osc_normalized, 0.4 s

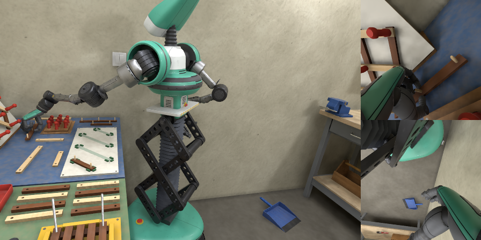R -55 -261 -18, -94 -18 -28, 29 -4 -96, 96, tips 15 -12 123, 21 106 124, 4 106 125, -13 107 122, -28 104 102. L 630 376 4, -13 16 -98, -71 -70 -2, 7, tips 17 -30 107, 18 -61 108, 7 -43 69, -10 -40 61, -21 -40 55. Base. Camera -528 1099 557, 36 -87 -34, -91 -41 9

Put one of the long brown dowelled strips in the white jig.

[0.000, 0.000, 0.000, 0.000, 0.000, 0.000, -1.00, 0.000, 0.000, 0.000, 0.000, 0.000, 0.000, 0.000, 0.000, 0.000, 0.000, 0.000, 0.000, 0.000, 0.000, 0.000, -0.005, -0.001, 0.089, 0.000, 0.000, 0.000, 0.90, 0.000, 0.000, 0.000, 0.000, 0.000, 0.000, -0.001, -0.007, -0.002, 0.000, -0.006, -0.007, -0.001, -0.007, -0.003, 0.000, 0.000, 0.000]
